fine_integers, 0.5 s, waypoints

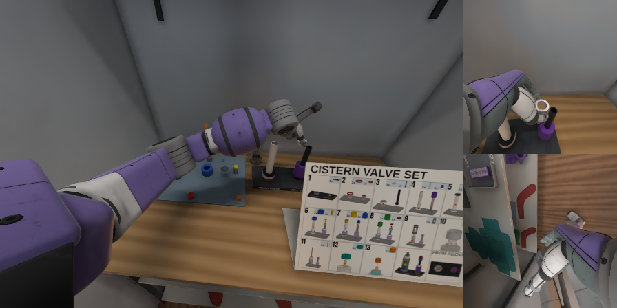R 140 -107 677, 11 99 -13, 17 -14 -97, 96, tips 15 -12 123, 21 106 124, 4 106 125, -13 107 122. L 691 115 1034, 41 -50 -77, -78 -62 -1, 15, tips 15 -25 124, 15 -67 126, 7 -44 64, -10 -42 57. Base. Head 35 37. Camera 154 50 1337, 65 45 -61, 57 -82 0
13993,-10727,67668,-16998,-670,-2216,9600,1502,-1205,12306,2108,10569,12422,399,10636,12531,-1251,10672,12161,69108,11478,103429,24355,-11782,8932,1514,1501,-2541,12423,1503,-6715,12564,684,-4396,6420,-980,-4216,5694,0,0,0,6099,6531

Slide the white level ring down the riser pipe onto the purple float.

14005,-10716,67656,-16996,-670,-2215,9600,1492,-1200,12307,2112,10562,12425,393,10631,12533,-1256,10666,12164,70729,8971,102479,23090,-11191,10834,44,1530,-3434,12240,1619,-5823,12372,681,-4397,6412,-978,-4219,5686,9,-14,0,6093,6531
